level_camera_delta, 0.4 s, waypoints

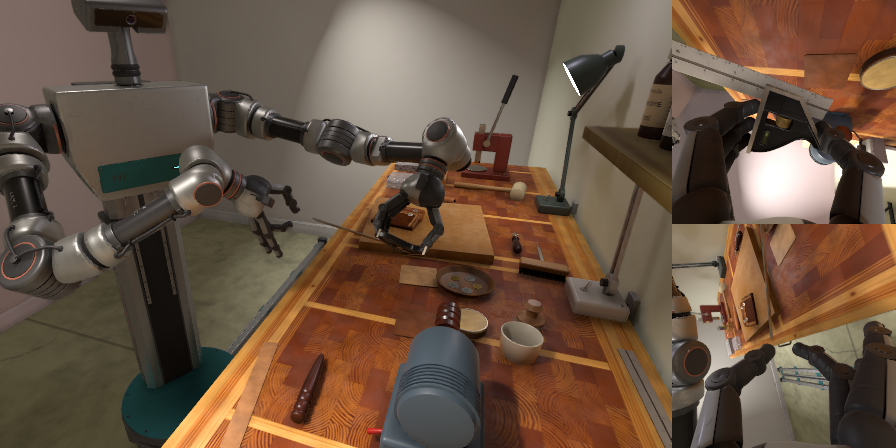R -106 351 839, 67 60 43, -38 78 -50, 19, tips 0 -19 144, 23 91 138, 0 17 146, -23 91 138. L 138 355 721, -40 78 -48, 87 16 -47, 67, tips 0 45 145, 23 -34 145, 0 -40 146, -23 -46 146. Base. Camera 512, 0 40 91, 100 0 0

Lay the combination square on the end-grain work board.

R448500433501498501510t500495501i500511491m500505501r500511492 L527508552503526486486t500467494i500512497m500517497r500524497 B500500500
